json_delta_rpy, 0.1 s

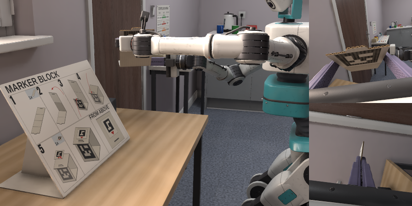R 664 67 1000, 100 9 -3, -3 2 -100, 2. L 555 342 1118, 50 -86 -5, -86 -50 1, 119. Base. Camera -16 1528 1244, 38 -89 -26, -92 -39 0

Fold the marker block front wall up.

{"right": {"position": {"x": -2.5, "y": 1.1, "z": 5.6}, "rotation": {"roll": -3.6, "pitch": -2.1, "yaw": 0.0}, "grip": 0.00}, "left": {"position": {"x": -0.5, "y": -0.6, "z": -6.3}, "rotation": {"roll": 0.3, "pitch": 0.2, "yaw": -0.2}, "grip": 0.86}}
